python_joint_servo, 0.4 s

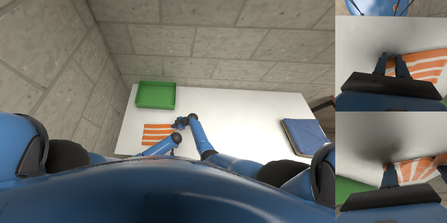R joints -12 8 61 38 -67 -93, 446 -10 21, 0 57 -82, -100 0 0, 0. L joints -50 -3 82 -8 -86 41, 293 10 20, 3 17 -98, 16 97 18, 27. Torso joints 837. Base. Head 5 62. Camera 94 6 944, 47 4 -88, 9 -100 0
right.servo_j([-0.208, 0.148, 1.069, 0.658, -1.168, -1.616])
right.gripper.move(0.000)
left.servo_j([-0.868, -0.059, 1.437, -0.134, -1.495, 0.719])
left.gripper.move(0.027)
torso.move(0.837)
base.move(0.000, 0.000, 0.000)
head.move(0.086, 1.082)

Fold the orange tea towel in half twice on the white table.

right.servo_j([-0.208, 0.150, 1.064, 0.658, -1.165, -1.618])
left.servo_j([-0.830, -0.090, 1.469, -0.089, -1.443, 0.670])
